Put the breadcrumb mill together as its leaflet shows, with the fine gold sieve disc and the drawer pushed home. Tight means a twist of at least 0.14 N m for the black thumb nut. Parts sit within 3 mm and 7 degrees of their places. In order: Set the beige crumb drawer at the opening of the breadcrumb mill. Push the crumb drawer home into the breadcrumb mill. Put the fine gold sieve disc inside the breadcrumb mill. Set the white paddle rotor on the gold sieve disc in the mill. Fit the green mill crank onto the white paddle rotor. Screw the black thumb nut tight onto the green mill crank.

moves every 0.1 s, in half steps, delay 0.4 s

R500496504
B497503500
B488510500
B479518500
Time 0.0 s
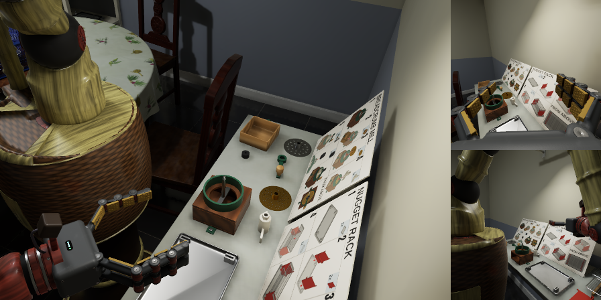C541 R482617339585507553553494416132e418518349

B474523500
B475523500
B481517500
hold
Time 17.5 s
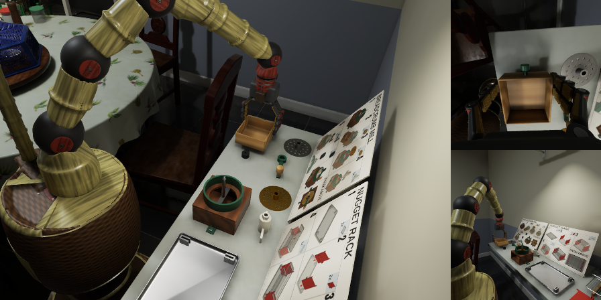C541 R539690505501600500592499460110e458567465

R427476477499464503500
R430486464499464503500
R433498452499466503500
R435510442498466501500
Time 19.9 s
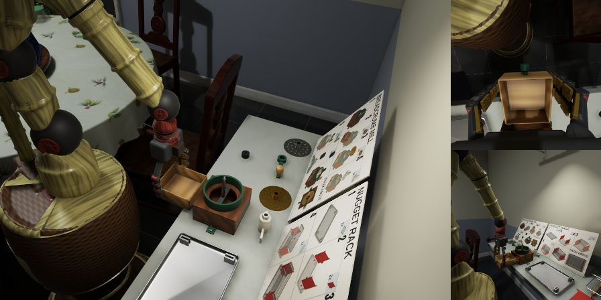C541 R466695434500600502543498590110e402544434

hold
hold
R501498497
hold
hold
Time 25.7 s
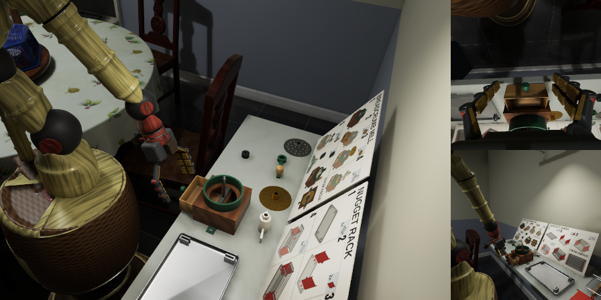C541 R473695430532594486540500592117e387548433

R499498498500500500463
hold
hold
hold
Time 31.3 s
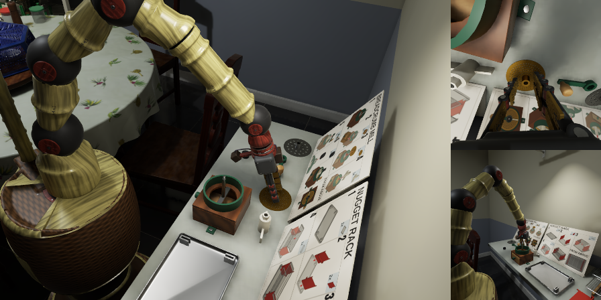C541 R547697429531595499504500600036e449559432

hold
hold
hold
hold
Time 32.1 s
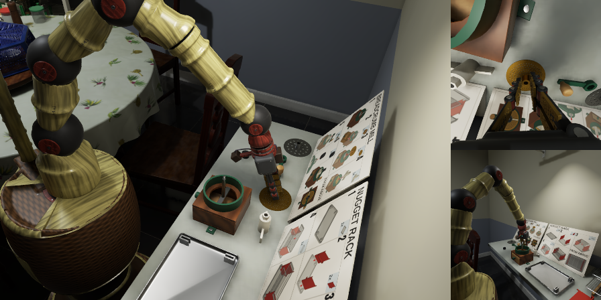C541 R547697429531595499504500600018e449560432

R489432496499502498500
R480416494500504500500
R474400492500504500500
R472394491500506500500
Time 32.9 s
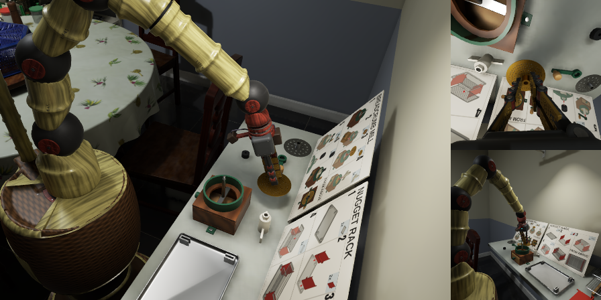C541 R543677428532595498506500600018e436552432

R415452469500508500500
R402482464499506503500
R402506464499506503500
R410516467499506503500
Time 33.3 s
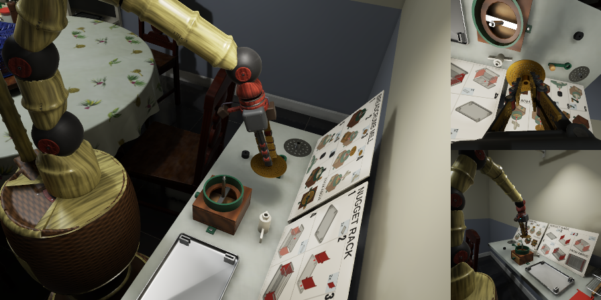C541 R534656425531595497511499599018e420546432

R428518474
R450514483500504500500
R474508492
R490502498
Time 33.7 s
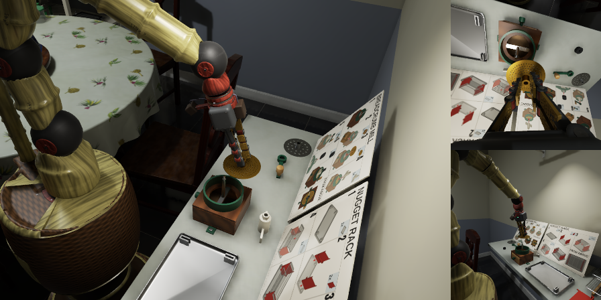C541 R514654418531595496516499599018e401542433

hold
hold
R495506498
R493518499500498500500
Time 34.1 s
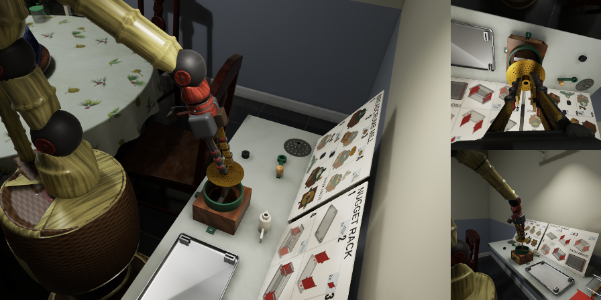C541 R506657415531595495518499598018e393542434

R496522500
R497518499
R497514499
R496512500
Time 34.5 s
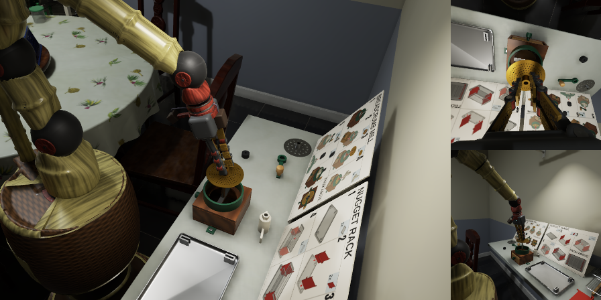C541 R506658415531595495518499598018e393542434

hold
R497498499
hold
hold
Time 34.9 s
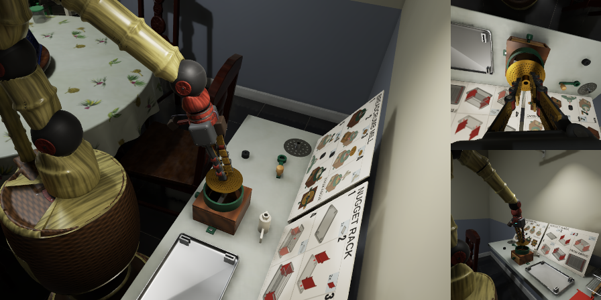C541 R505663415531595495517499599018e396543433

R497512499
R497530499
R497542499
R498544501
R496544500
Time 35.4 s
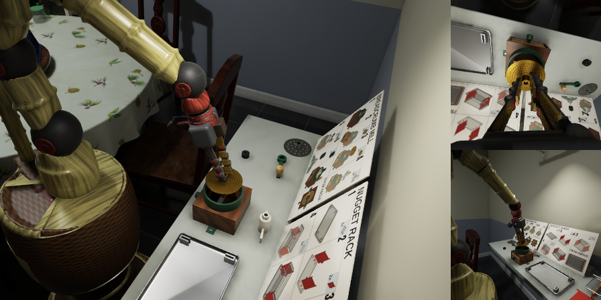C541 R505664415531595495517499599018e396543433

R497540499
R496528500
R496518500500500500514
R497508499
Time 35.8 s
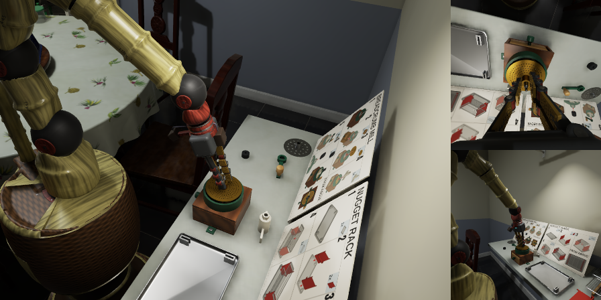C541 R505673415530595495517499599018e402544432

hold
hold
hold
hold
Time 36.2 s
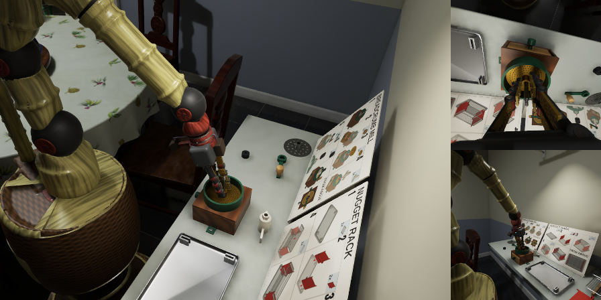C541 R505680415531595495517499599018e407545432

hold
hold
R496480502
R501462502500500500507
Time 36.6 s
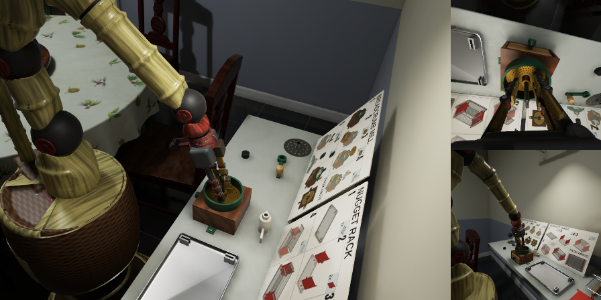C541 R505681415531595495517499599032e407545431

R518450505
R541452507500498500521
R568460508500496500500
R588470503500496500528
R588494481500494500500
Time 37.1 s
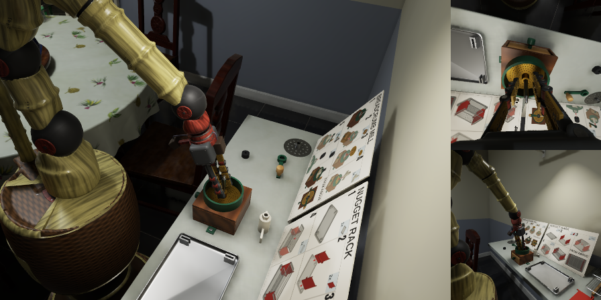C541 R506677415531595495517500599032e405545432

R576518455500494500500
R554534437500494500500
R537540432
R522534443499498498500
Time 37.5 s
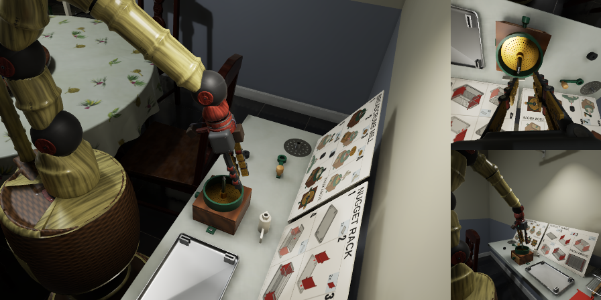C541 R519669416530595495515500599039e412545431

R514524463499498498500
R503510483
R497502495
hold
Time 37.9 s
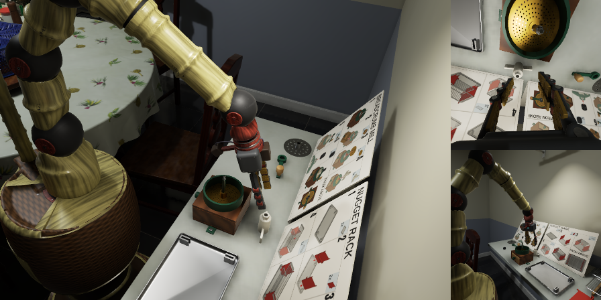C541 R533676405529596497511500599060e429550426

R497496499499500498500
hold
R497500499500500500490
R498512501
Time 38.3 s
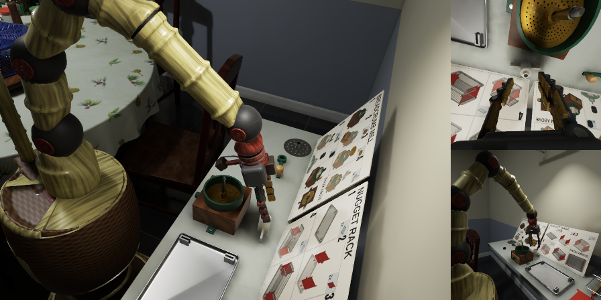C541 R535679400529596497510500600060e433552423

R498524501
R496534502
R496536502
R496534500
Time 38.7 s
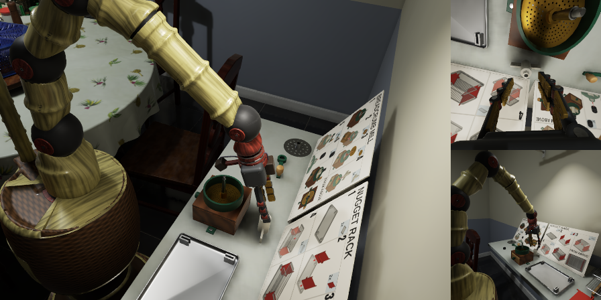C541 R535680399530595497510500600060e433552423

R497528499
R497516499
hold
hold
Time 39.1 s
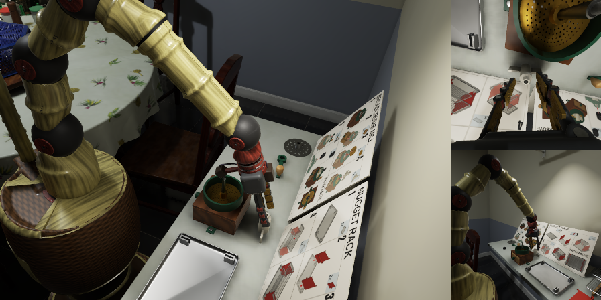C541 R535687400529596497510500600050e437554422

R496496500499500498470
hold
R498496501500500500500
hold
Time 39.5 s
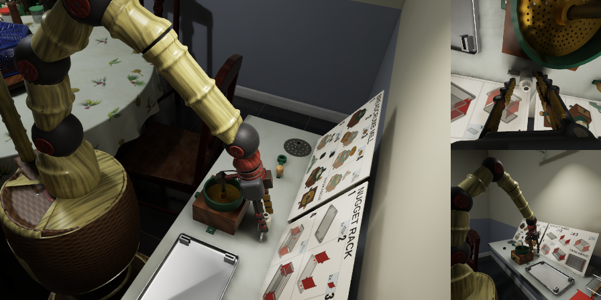C541 R535692400529596497510500600050e439556422

hold
hold
hold
hold
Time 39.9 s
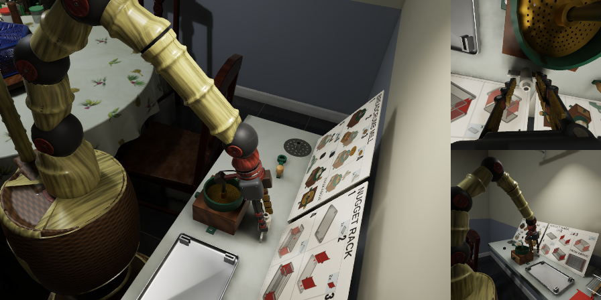C541 R535691400530595497510500600044e439555422

hold
hold
hold
hold
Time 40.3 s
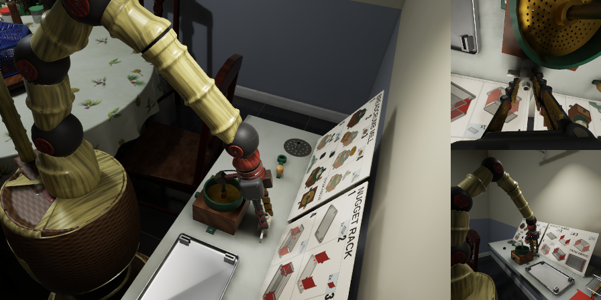C541 R535691400530595497510500600030e439555422

R496480500
R494462501
R486442504500498500500
R478432510500494500500
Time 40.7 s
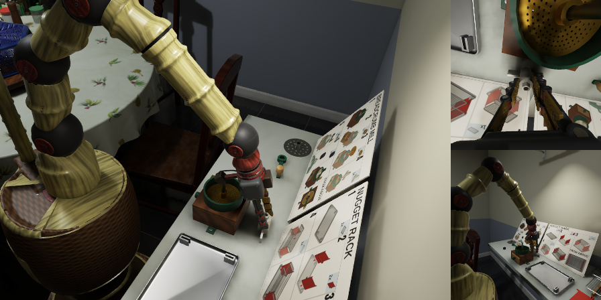C541 R535691400530595497510500600030e439555422

R471418514500492500500
R464412517501492502500
R460406519501490502500
R458408519500490500500
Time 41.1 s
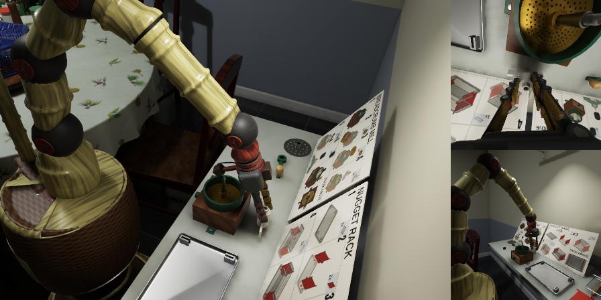C541 R534683400530595497509500600030e434553423

R450416526500490500500
R439430531501490502500
R430450535501490502500
R426472535501490502500
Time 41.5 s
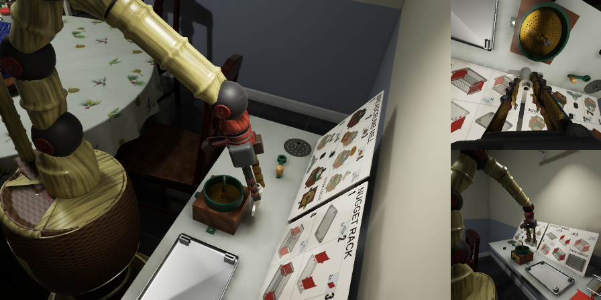C541 R526664404530595499502500600030e419547427

R438490529501492502500
R458498519501494502500
R478500510
hold
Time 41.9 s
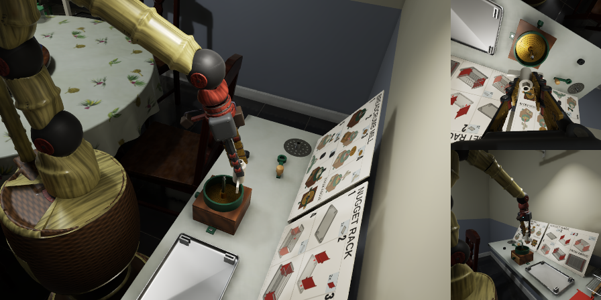C541 R513652411530595501495501600030e402543432

hold
hold
R496508497
R496520497497500499500
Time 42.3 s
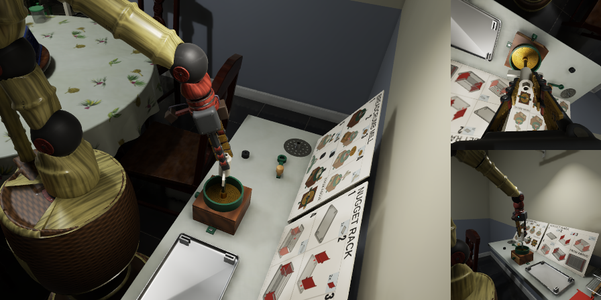C541 R506651415530595502491501600030e392542434

R499530498
R500534500
R497528499
R497520499
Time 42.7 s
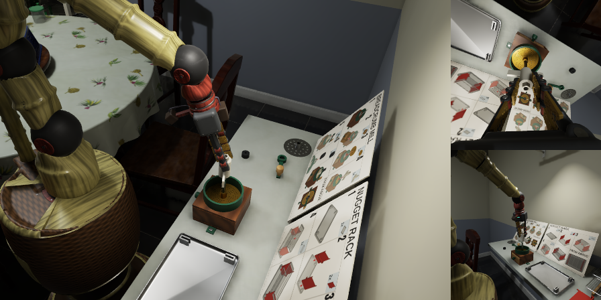C541 R506653414530596502491500600030e393542434

R496514500
R496512500
hold
hold
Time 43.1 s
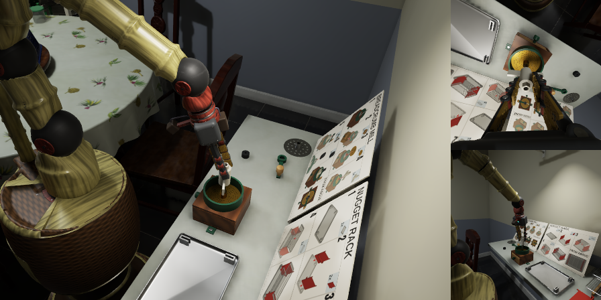C541 R506660414530596501491501600030e396543433

R497496499
hold
R497500499
R498514501
